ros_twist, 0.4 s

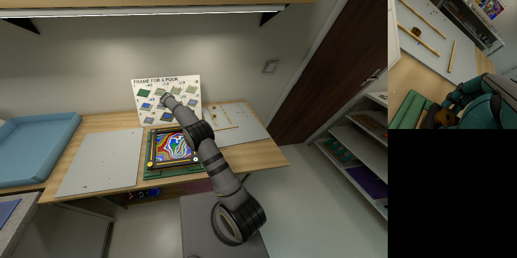R 556 91 74, 0 -1 -100, -25 -97 0, 19, tips 8 24 104, 21 54 106, 5 57 105. Base. Head -9 49. Camera 18 147 653, 65 -10 -75, -15 -99 0

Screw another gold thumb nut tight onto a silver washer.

twist: {linear: {x: -0.005, y: 0.001, z: 0.053}, angular: {x: 0.02, y: 0.00, z: 0.04}}
gripper: {position: 0.038}
thumb: {thumb_x: 0.007, thumb_y: -0.021, thumb_z: 0.000}
index: {index_x: -0.001, index_y: 0.034, index_z: -0.001}
middle: {middle_x: 0.003, middle_y: 0.022, middle_z: -0.001}
cmd_vel: {linear: {x: 0.000, y: 0.000}, angular: {z: 0.000}}
head: {pan: 0.00, tilt: 0.00}
